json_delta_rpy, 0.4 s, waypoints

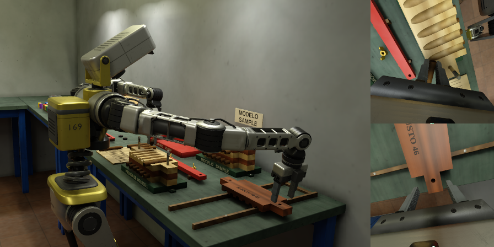R 490 -513 938, 0 20 -98, 100 0 0, 68. L 324 114 996, -11 -15 -98, -81 58 1, 17. Base. Camera -403 -1316 1400, 52 83 -19, 85 -53 3

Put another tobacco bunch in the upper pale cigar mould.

{"right": {"position": {"x": -0.2, "y": 0.1, "z": 0.0}, "rotation": {"roll": 0.1, "pitch": 0.0, "yaw": 0.0}}, "left": {"position": {"x": -71.8, "y": -97.0, "z": 2.7}, "rotation": {"roll": -0.3, "pitch": 0.2, "yaw": -36.8}, "grip": 0.14}}
